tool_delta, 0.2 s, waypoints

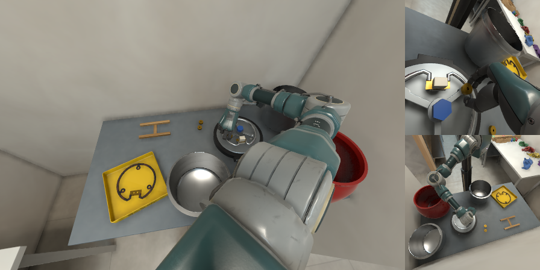R 130 628 425, 0 100 0, -42 0 -91, 27, tips 16 26 124, 24 68 126, 6 67 126, -10 40 66, -21 40 59. Base. Head -48 56. Camera 734, 0 83 56, 100 0 0

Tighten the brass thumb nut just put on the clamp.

R499499499500500477493t499504500i500498499m500495500l500500500 B500500500 E500500
